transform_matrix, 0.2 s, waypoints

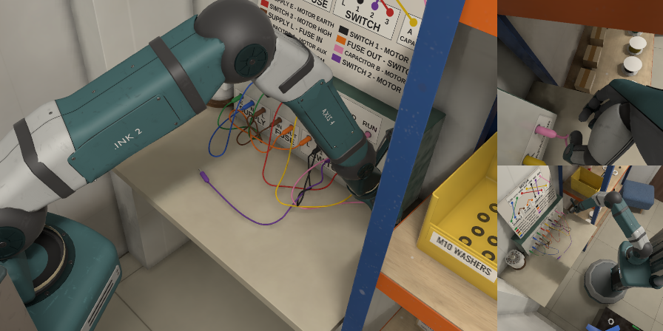R 531 -456 904, 73 10 -68, -44 -69 -57, 8, tips 17 30 107, 18 64 108, 7 43 74. Base. Camera -258 -393 1717, 69 19 -70, 27 -96 1
matrix: 0.527 -0.442 0.726 0.531 -0.717 -0.690 0.101 -0.456 0.456 -0.574 -0.680 0.904; gripper: 0.008; thumb: 0.017 0.030 0.107; index: 0.018 0.064 0.108; middle: 0.007 0.043 0.074
base: 0.000 0.000 0.000

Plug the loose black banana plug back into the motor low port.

matrix: 0.524 -0.447 0.725 0.515 -0.720 -0.687 0.097 -0.449 0.455 -0.573 -0.682 0.907; thumb: 0.018 0.030 0.107; middle: 0.007 0.044 0.073
